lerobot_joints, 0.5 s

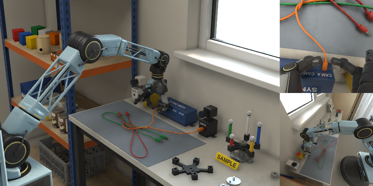R joints 5 44 5 70 -1 67 -89, 873 -26 780, -1 3 -100, 3 100 3, 24, tips 0 -25 159, 30 121 160, 0 23 160, -30 122 159. Torso joints 228. Camera -643 -1431 1688, 66 66 -37, 71 -71 0
{"j1.pos": 5.2, "j2.pos": 43.6, "j3.pos": 4.8, "j4.pos": 69.8, "j5.pos": -1.5, "j6.pos": 67.1, "j7.pos": -89.2, "grip.pos": 16, "thumb_x.pos": 0.0, "thumb_y.pos": -24.8, "thumb_z.pos": 158.8, "index_x.pos": 30.3, "index_y.pos": 121.0, "index_z.pos": 160.2, "middle_x.pos": 0.0, "middle_y.pos": 22.7, "middle_z.pos": 159.9, "ring_x.pos": -30.3, "ring_y.pos": 122.1, "ring_z.pos": 159.4, "t1.pos": 228.1}

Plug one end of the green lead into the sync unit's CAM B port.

{"j1.pos": 6.2, "j2.pos": 35.6, "j3.pos": 4.6, "j4.pos": 79.4, "j5.pos": -0.2, "j6.pos": 59.7, "j7.pos": -86.6, "grip.pos": 16, "thumb_x.pos": 0.0, "thumb_y.pos": -24.6, "thumb_z.pos": 157.9, "index_x.pos": 30.3, "index_y.pos": 125.1, "index_z.pos": 157.2, "middle_x.pos": 0.0, "middle_y.pos": 22.8, "middle_z.pos": 159.9, "ring_x.pos": -30.3, "ring_y.pos": 125.3, "ring_z.pos": 156.2, "t1.pos": 228.3}
